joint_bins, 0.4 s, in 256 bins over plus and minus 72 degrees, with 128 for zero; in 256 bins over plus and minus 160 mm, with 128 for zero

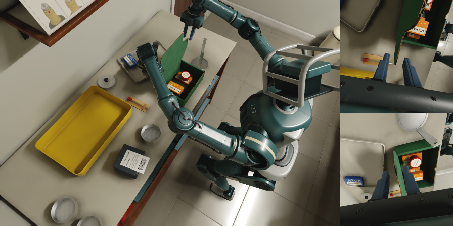R joints 105 25 -79 45 102 -106 -65, 594 -210 221, -1 26 -97, -100 -2 0, 28. L joints 108 18 -88 48 -70 99 -54, 589 119 221, 0 -25 -97, -100 -2 0, 28. Torso joints 241. Base. Camera 199 660 1071, 22 -43 -88, -84 -54 5

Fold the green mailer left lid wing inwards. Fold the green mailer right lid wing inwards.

122 131 129 136 126 133 131 0 123 130 127 134 126 122 131 0 128 128 128 128
